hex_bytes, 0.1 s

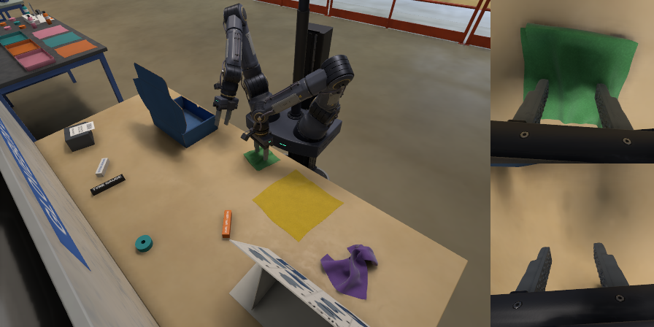R -157 754 1042, -30 91 -30, 65 42 63, 49. L 19 847 919, -1 100 0, -56 0 83, 54. Base. Camera 1675, -4 70 71, 100 6 0

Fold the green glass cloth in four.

8008008008008008008E180D800809800800800823800800800
